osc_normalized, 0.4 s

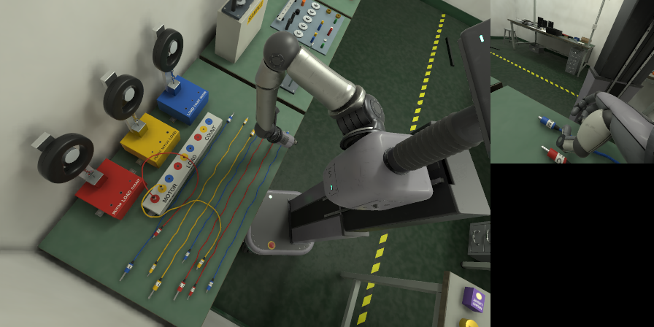R 157 -263 33, -24 -47 -85, -89 45 0, 12, tips 14 22 90, 14 57 91, 6 37 62, -8 34 55. Base. Camera 474 205 891, -15 -36 -92, -99 -2 17

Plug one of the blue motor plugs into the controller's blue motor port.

[-0.047, -0.089, -0.092, 0.003, 0.004, 0.055, 0.72, 0.000, 0.000, 0.000, 0.000, 0.000, 0.000, 0.000, 0.000, 0.000, 0.000, 0.000, 0.000, 0.000, 0.000, 0.000]
